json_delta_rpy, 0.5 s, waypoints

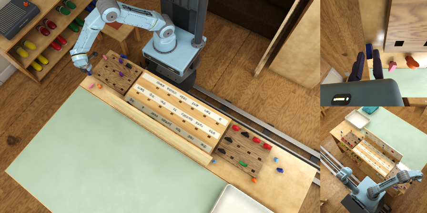R 516 -264 18, -1 0 -100, -20 98 0, 22. Base. Camera 868 611 1342, -28 -26 -93, -56 83 -6

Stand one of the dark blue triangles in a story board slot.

{"arm": {"position": {"x": 0.2, "y": -2.6, "z": -9.1}, "grip": 0.00}}
